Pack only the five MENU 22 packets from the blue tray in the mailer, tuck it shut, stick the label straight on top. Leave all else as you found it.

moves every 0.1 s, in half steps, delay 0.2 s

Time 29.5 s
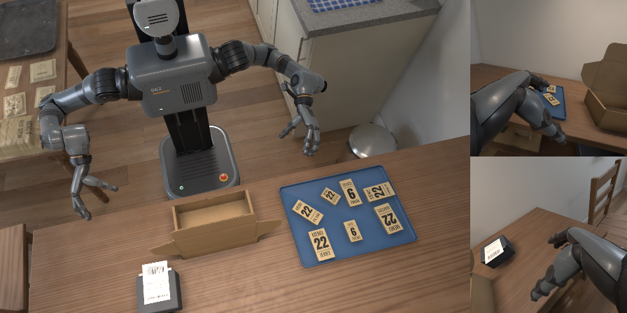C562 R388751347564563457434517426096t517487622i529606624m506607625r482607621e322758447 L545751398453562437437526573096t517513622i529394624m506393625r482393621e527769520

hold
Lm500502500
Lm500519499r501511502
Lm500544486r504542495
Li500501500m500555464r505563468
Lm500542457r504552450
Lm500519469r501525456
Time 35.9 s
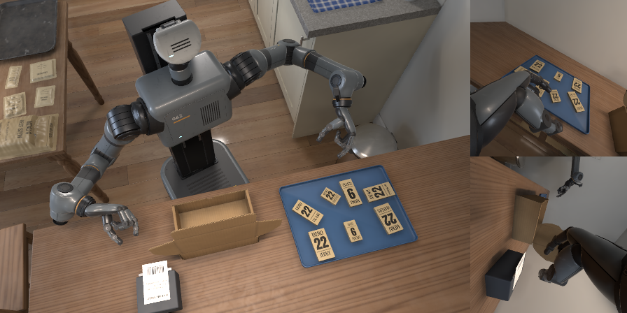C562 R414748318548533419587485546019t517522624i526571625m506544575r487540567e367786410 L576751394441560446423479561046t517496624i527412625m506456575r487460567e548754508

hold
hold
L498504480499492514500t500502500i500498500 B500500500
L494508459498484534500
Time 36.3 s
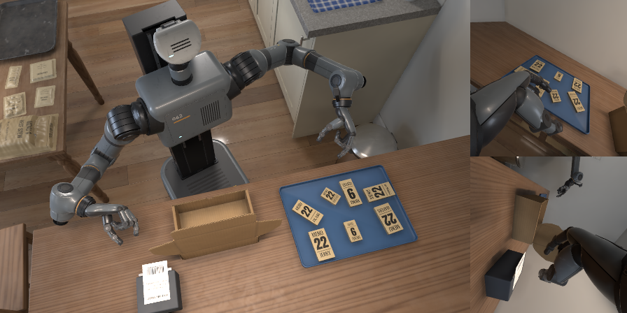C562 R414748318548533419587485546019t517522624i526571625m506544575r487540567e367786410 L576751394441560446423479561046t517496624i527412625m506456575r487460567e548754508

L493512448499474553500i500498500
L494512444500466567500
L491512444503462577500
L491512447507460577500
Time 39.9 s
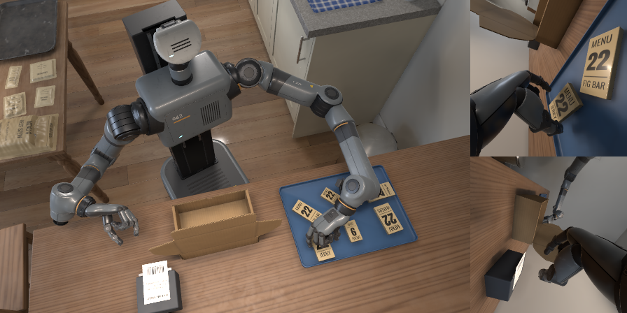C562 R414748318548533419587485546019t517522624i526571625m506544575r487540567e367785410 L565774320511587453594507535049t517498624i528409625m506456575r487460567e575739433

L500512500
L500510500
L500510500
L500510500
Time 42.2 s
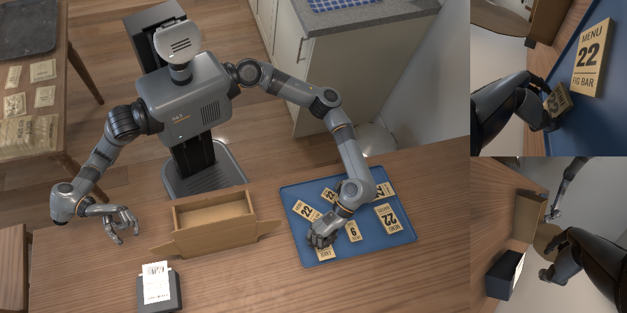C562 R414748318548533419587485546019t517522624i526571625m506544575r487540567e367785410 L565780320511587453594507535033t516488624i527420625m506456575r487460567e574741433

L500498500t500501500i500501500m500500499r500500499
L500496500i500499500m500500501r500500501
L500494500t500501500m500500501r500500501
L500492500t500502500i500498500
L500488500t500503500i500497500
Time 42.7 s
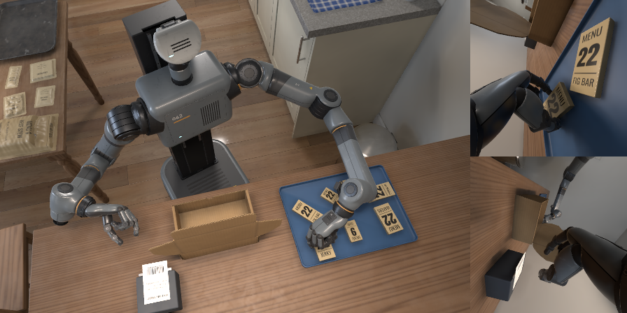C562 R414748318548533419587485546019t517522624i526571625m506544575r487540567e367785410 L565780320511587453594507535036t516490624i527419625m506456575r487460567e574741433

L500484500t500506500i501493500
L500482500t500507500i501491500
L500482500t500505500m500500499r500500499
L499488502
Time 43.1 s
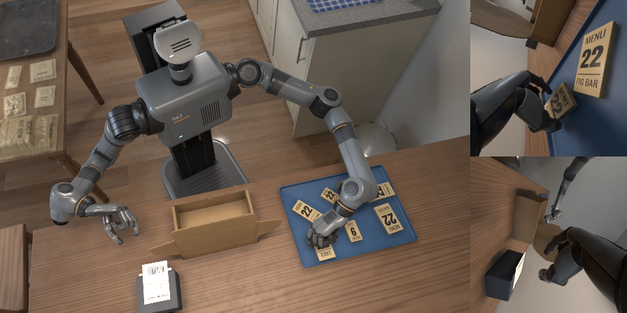C562 R414748318548533419587485546019t517522624i526571625m506544575r487540567e367785410 L565777320511587453594507535042t516494624i527414625m506456576r487460567e574740433

hold
L500500500
hold
L500498500
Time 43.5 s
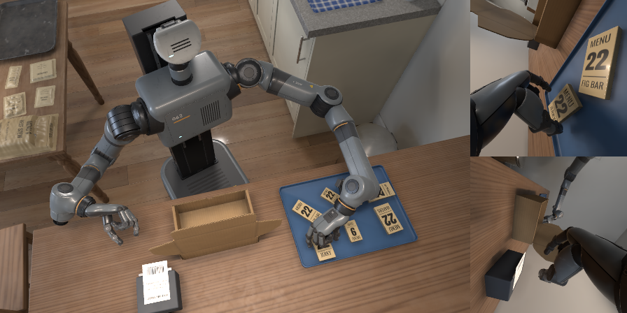C562 R414748318548533419587485546019t517522624i526571625m506544575r487540567e367785410 L565775320511587453594507535049t516498624i528409625m506456575r487460567e575739433

L500484500503500500500
L502468501504498498500
L504468501
L503480503499500502500
L502502501497502503500
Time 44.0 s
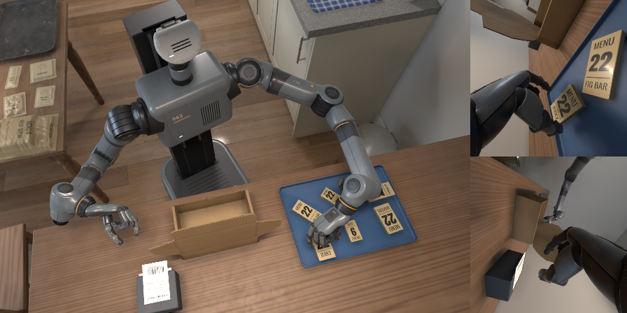C562 R414748318548533419587485546019t517522624i526571625m506544575r487540567e367785410 L566770320512588454593506535049t516498624i528409625m506456575r487460567e575736432

L500522500
L500520500
hold
hold
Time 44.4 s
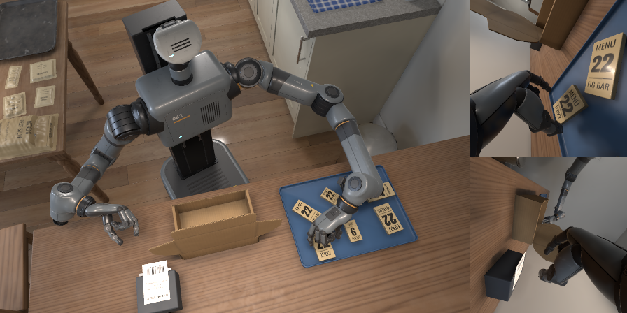C562 R414748318548533419587485546019t517522624i526571625m506544575r487540567e367785410 L566772320510588453594508535049t516498624i528409625m506456575r487460567e575738432

hold
L500500500
L500502500
L498504499
L498508499
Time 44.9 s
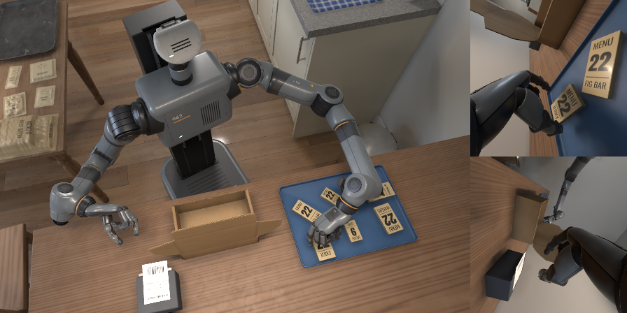C562 R414748318548533419587485546019t517522624i526571625m506544575r487540567e367785410 L566772320510588453594508535049t516498624i528409625m506456575r487460567e575738433

L501510498
L500510500
L500508500
L500510500
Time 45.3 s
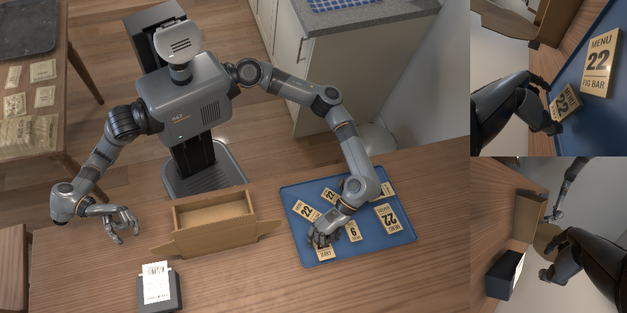C562 R414748318548533419587485546019t517522624i526571625m506544575r487540567e367785410 L566774320510588453593508535049t516498624i528409625m506456575r487460567e575739432

L500510500
L500510500
L500510500
L499510502
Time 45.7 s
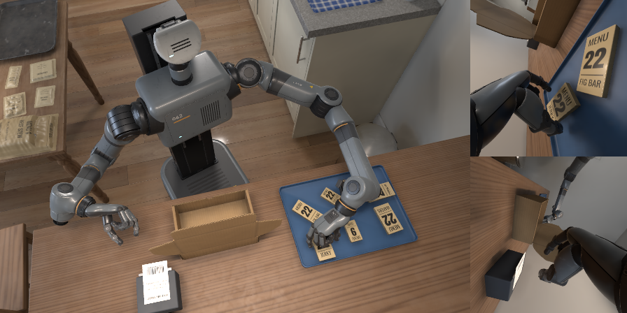C562 R414748318548533419587485546019t517522624i526571625m506544575r487540567e367785410 L566776320510588453594508535049t516498624i528409625m506456575r487460567e574739432

L499510502
L500510500
L500510500
L500510500
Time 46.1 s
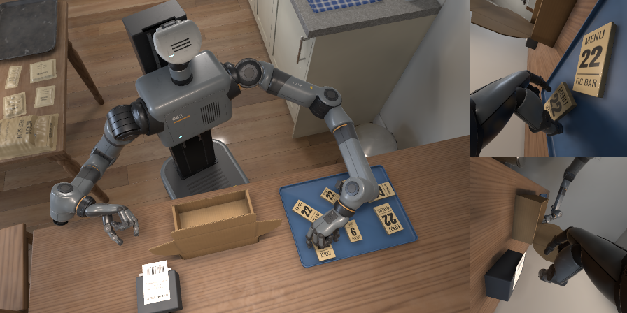C562 R414748318548533419587485546019t517522624i526571625m506544575r487540567e367785410 L566779320510588453594508535049t516498624i528409625m506456575r487460567e574741433

L500510500
L500510500
L500500500t501500500
hold
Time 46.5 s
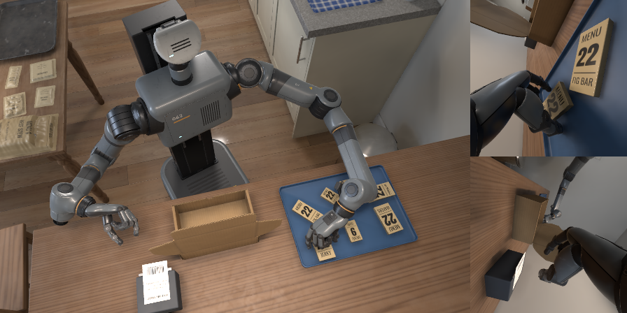C562 R414748318548533419587485546019t517522624i526571625m506544575r487540567e367785410 L566780320510588453594507535049t515498624i528409625m506456575r487460567e574741433

hold
hold
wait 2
L502500501498500499500t501498500i500502500
Lt500492500i499507500
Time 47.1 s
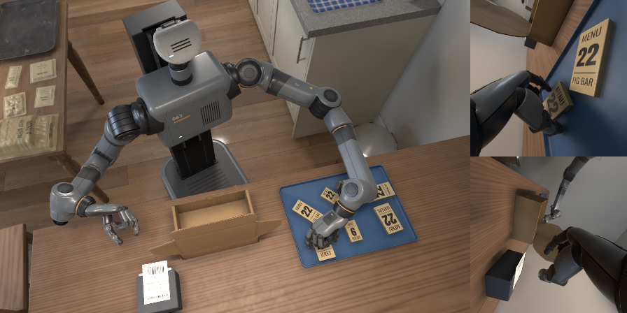C562 R414748318548533419587485546019t517522624i526571625m506544575r487540567e367785410 L566780320510588453594507535049t516498624i528409625m506456575r487460567e574741433

Lt500489500i499511500
L498500499499500502500t500489500i499511500
Lt500495500i499506500
hold
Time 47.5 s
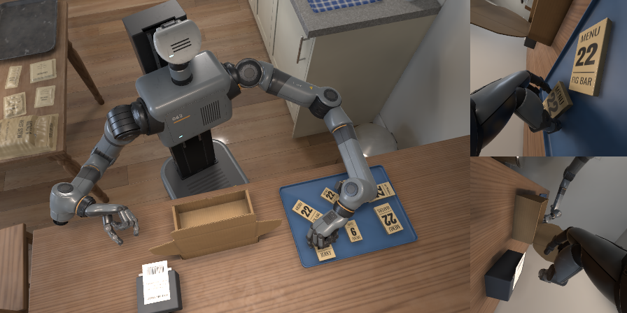C562 R414748318548533419587485546019t517522624i526571625m506544575r487540567e367785410 L566780320511587452594507535035t516489624i527419625m506456575r487460567e574741433

L500496500t501494500i500506499m500500497r500500497
L499476502t501491499i499509499
L496452505m500500497r500500497
L485432519498500499500t501489499i499510499m500500497r500500497
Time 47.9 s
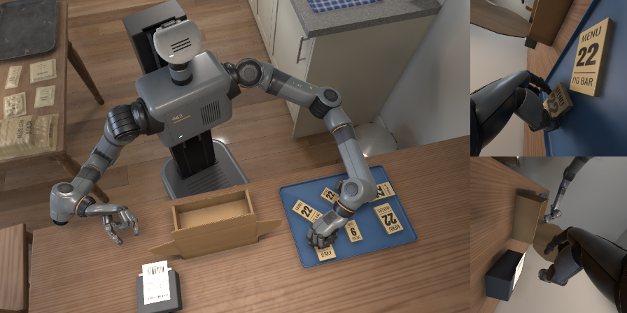C562 R414748318548533419587485546019t517522624i526571625m506544575r487540567e367785410 L566778320510587452594508535033t516488624i527420625m506456573r487460564e574741433

L472426534t501489499i499511499m500500497r500500497
L457428550497500497500m500500497r500500497
L447434560496498499500m500500497r500500497
L439444564496498499500
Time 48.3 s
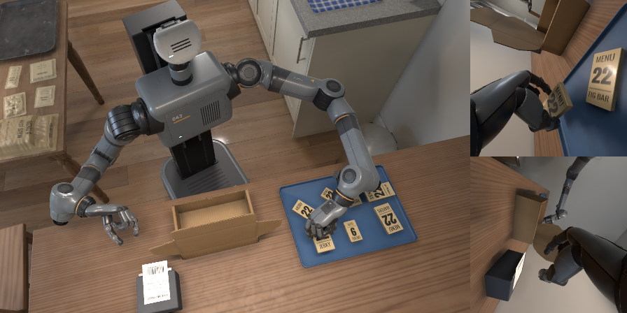C562 R414748318548533419587485546019t517522624i526571625m506544575r487540567e367785410 L560763327512586451594507535032t516487623i526421625m506456569r487460561e578733441

L434448563496500499500t502489499m500500497r500499497
L427454559497500497500
L421458554497500497500m500500497
L413464548500500497500m500499498r500499499
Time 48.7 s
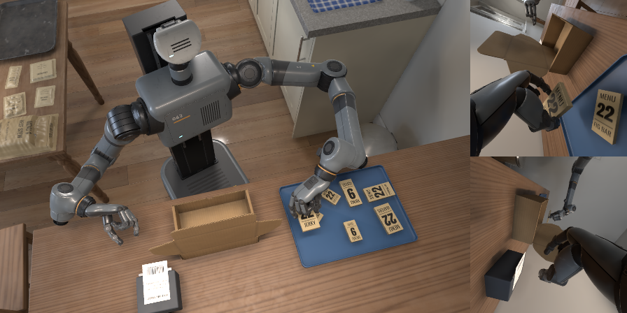C562 R414748318549533419587485546019t517522624i526571625m506544575r487540567e367785410 L546751340514584448593506536032t516487623i526421625m506456566r487459557e579725454

L406470540501498498500
L402482524503498497500
L397494510504500498500
L396506496506502499500
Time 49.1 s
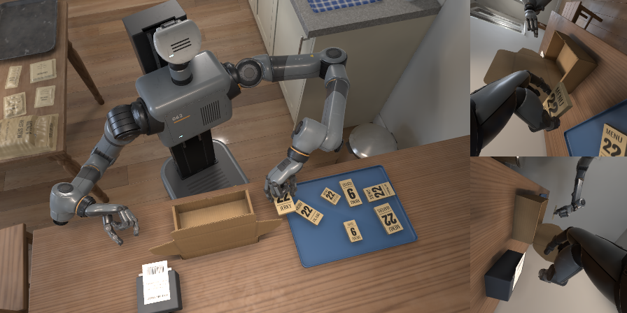C562 R414748318548533419587485546019t517522624i526571625m506544575r487540567e367785410 L526745349517584449593504537032t516487623i526421625m506455564r487458557e579718456

L400518484507502501500
L403530474506502502500
L409540466506502502500
L418548462505502504500
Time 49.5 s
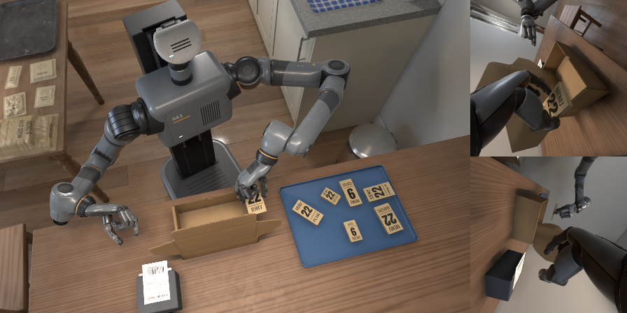C562 R414748318548533419587485546019t517522624i526571625m506544575r487540567e367785410 L504749346517586452593502536032t516487623i526421625m506455564r487458557e578719438

L422556460503504505500
L430564459502504507500
L437568460501504508500
L451574468501504508500
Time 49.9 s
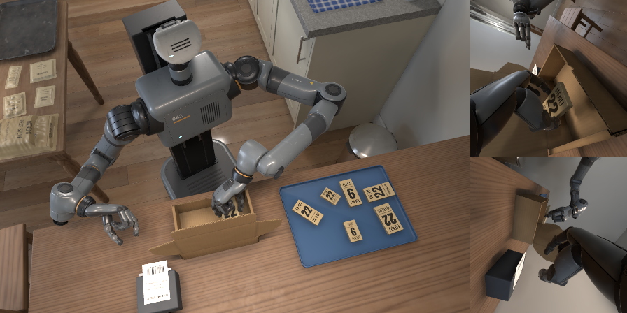C562 R414748318548533419587485546019t517522624i526571625m506544575r487540567e367785410 L486761338514588455594503534032t516487623i526421625m506455564r487458557e571725419

L468574477501504506500
L484562487
L497546497
L502526501499500502500
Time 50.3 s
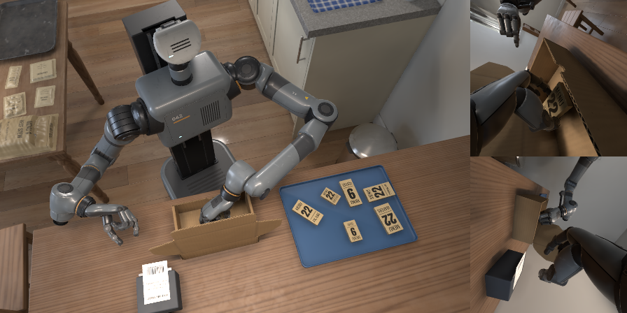C562 R414748318548533419587485546019t517522624i526571625m506544575r487540567e367785410 L478776333509589455594506532032t516487623i526421625m506455564r487458557e566734412

hold
hold
hold
Lt502492500i499508499r500499500
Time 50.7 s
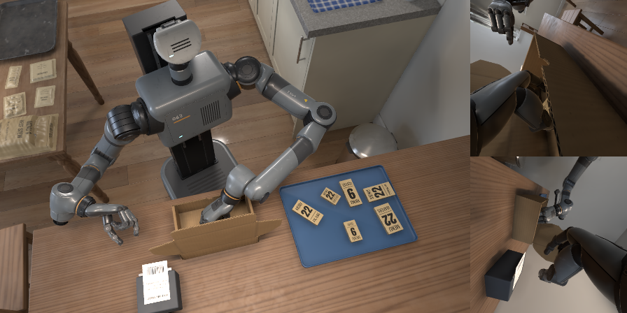C562 R414748318548533419587485546019t517522624i526571625m506544575r487540567e367785410 L478780333508589455594507532032t516487623i526421625m506455564r487458557e566736413

L500498500t501497500i500503500r500499500
L500496500t500501500i500499500r500501500
L500492500t500501500r500501500
L502474501t500502500i500498500e501478496
L503450503501500498500t500501500i500499500e502466494
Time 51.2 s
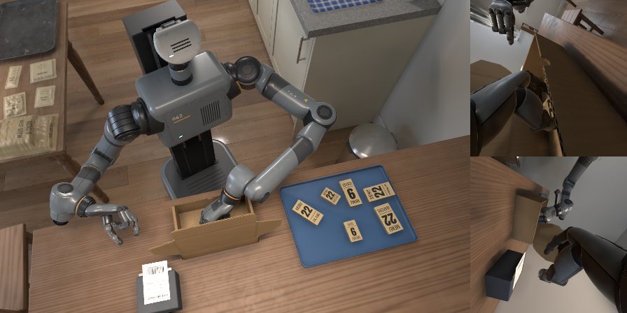C562 R414748318548533419587485546019t517522624i526571625m506544575r487540567e367785410 L478779333508589455594507532035t516489624i527419625m506455564r487458557e566736413

L517428504508502493500t500503500i501496500
L537416509512502489500t500506500i500494500m500501504r500501504
L557420515514502486500m500502507r500502506
L573432520517502485500m500502507r500502506
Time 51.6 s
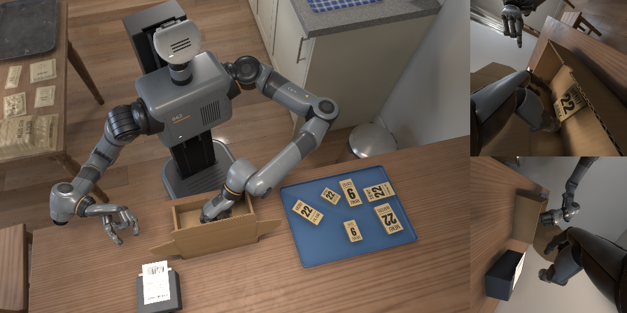C562 R414748318548533419587485546019t517522624i526571625m506544575r487540567e367785410 L482765334512590459595501531040t516492624i527415625m506455564r487458557e568727413

L586448523516502487500t501502500m500500506r500500506
L597462526513502490500m500499504
L604476527512502494500m500499503r500500503
L608486528510500500500
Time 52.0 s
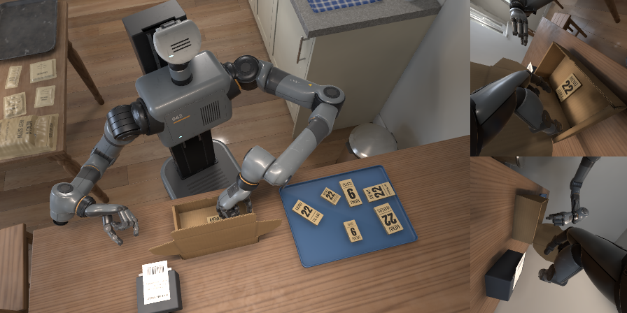C562 R414748318548533419587485546019t517522624i526571625m506544575r487540567e367786410 L501752339520593468595489529045t517496624i527413625m506457573r487460565e572720421

L612496526506498505500m500500501r500500501
L615502523502498507500
L615508520498498509500
L611514518494498511500
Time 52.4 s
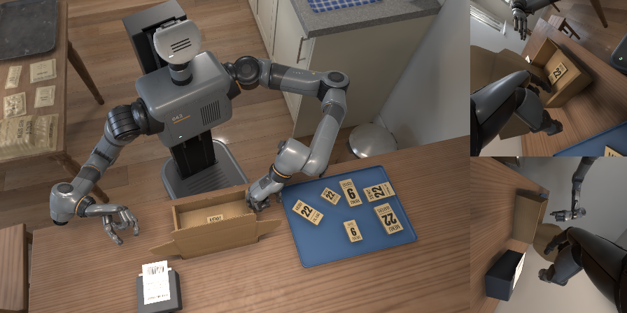C562 R414748318549533419587485546019t517522624i526571625m506544575r487540567e367786410 L525751345517595473595491529045t517496624i527413625m506456574r487460567e578721437

L611518515491498511500
L609518511490496510500
L609520508490496510500
L609522505488496508500
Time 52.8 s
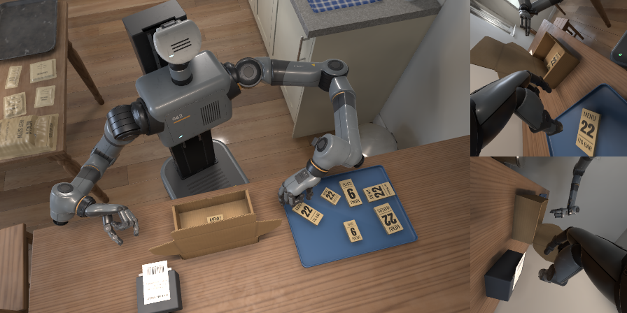C562 R414748318549533419587485546019t517522624i526571625m506544575r487540567e367786410 L549754348510594467595501531045t517496624i527413625m506456574r487460567e579724451

L608522502488496506500
L608522500488494503500
L608522497487494500500
L607522494487494500500
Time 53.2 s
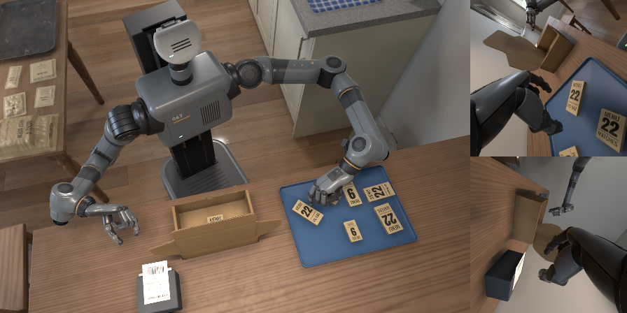C562 R414748318548533419587485546019t517522624i526571625m506544575r487540567e367785410 L572758348506591458594510533045t517496624i527413625m506456574r487460567e579728456

L607522491488494498500
L606524490488494496500
L605524487489494494500
L602526485489494494500
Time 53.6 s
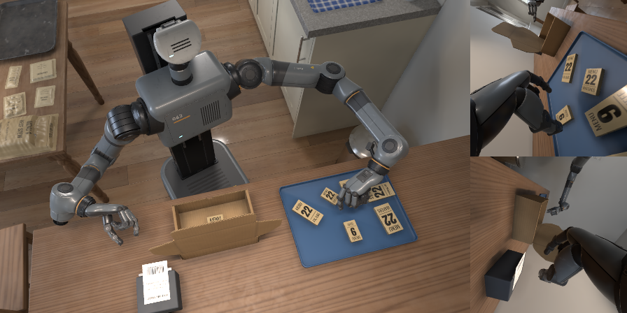C562 R414748318548533419587485546019t517522624i526571625m506544575r487540567e367785410 L596763346508586450592512536045t517496624i527413625m506456574r487460567e579733451

L602530482489494491500
L595536481490496490500
L569540484492496491500
L541538487493496492500
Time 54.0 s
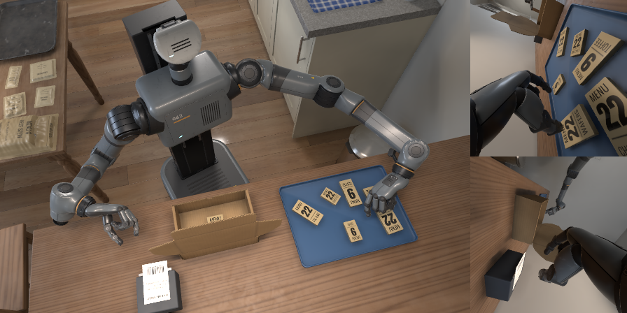C562 R414748318548533419587485546019t517522624i526571625m506544575r487540567e367785410 L619770342514581443592511538045t517496624i527413625m506456574r487460567e576736436

L521524493495498493500
hold
hold
hold
